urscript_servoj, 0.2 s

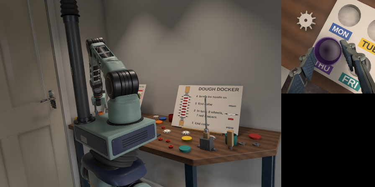R joints -76 56 -8 77 -4 26 26, 290 644 83, 24 29 -93, 76 -65 0, 54. Torso joints 391. Base. Camera -416 -619 472, 65 74 -17, 74 -67 -8
servoj([-1.3245, 0.9830, -0.1353, 1.3507, -0.0725, 0.4548, 0.4611])
rq_move(155)
set_torso([0.391])
set_base([0.000, 0.000, 0.0000])

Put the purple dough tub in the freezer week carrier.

servoj([-1.3246, 1.0059, -0.1358, 1.3470, -0.0722, 0.4330, 0.4648])
rq_move(166)
